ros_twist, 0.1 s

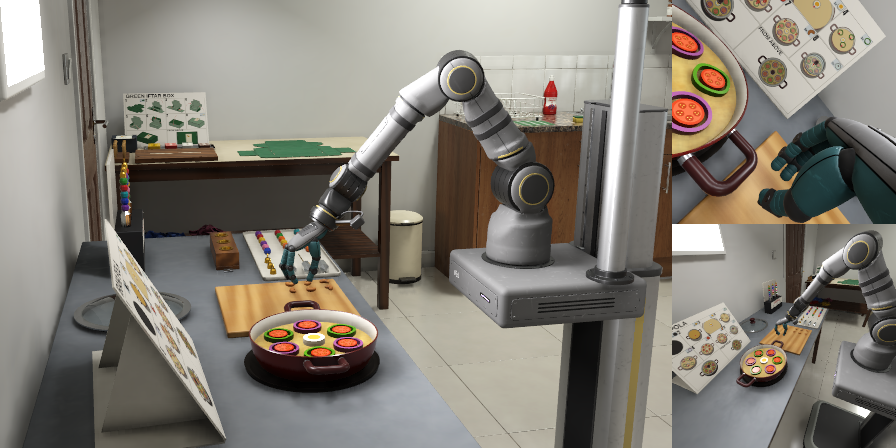R 508 -61 913, 0 0 -100, 99 15 0, 19, tips 13 24 104, 18 56 105, 4 55 105. Base. Camera 782 1509 1424, -21 -95 -24, -98 21 0

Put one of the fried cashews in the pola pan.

twist: {linear: {x: -0.013, y: -0.236, z: -0.004}, angular: {x: 0.01, y: 0.00, z: -0.10}}
gripper: {position: 0.020}
thumb: {thumb_x: 0.000, thumb_y: 0.000, thumb_z: 0.000}
index: {index_x: 0.000, index_y: 0.000, index_z: 0.000}
middle: {middle_x: 0.000, middle_y: 0.000, middle_z: 0.000}
cmd_vel: {linear: {x: 0.000, y: 0.000}, angular: {z: 0.00}}
